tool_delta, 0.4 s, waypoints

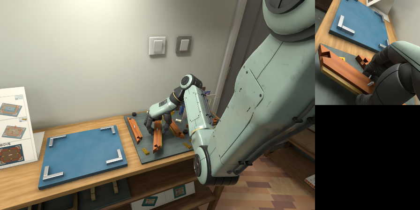R 29 523 626, 1 100 1, -100 1 0, 30, tips 20 33 148, 30 82 150, 8 82 149, -13 49 71. Base. Camera 588, 3 52 85, 100 -5 0

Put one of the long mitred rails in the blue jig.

R500501498500500500485t503528490i498485496m499486495r500501497 B500500500
